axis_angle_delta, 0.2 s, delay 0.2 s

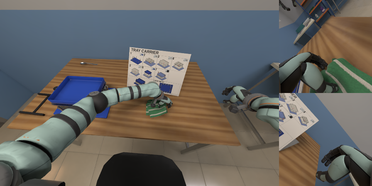R 436 -393 210, 34 -6 -94, 92 -19 34, 25, tips 13 21 104, 18 58 105, 3 58 106. L 479 -137 17, 0 0 -100, -10 99 0, 51, tips 12 -8 104, 18 -71 106, 4 -71 105. Base. Head 4 44. Camera 139 3 582, 62 5 -78, 7 -100 -1

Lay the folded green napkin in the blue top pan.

right position: 0.0 0.0 0.0; gripper: 2.4; thumb: 0.0 0.0 0.0; index: 0.0 0.1 0.0; middle: 0.0 0.0 0.0
left position: 0.0 0.0 -0.8; rotation: -0.15 -0.96 0.24 0.1; gripper: 4.5; thumb: 0.1 -0.4 0.0; index: 0.0 0.4 0.0; middle: 0.0 0.5 0.0
base: 0.0 0.0 0.0
head: -0.2 0.0
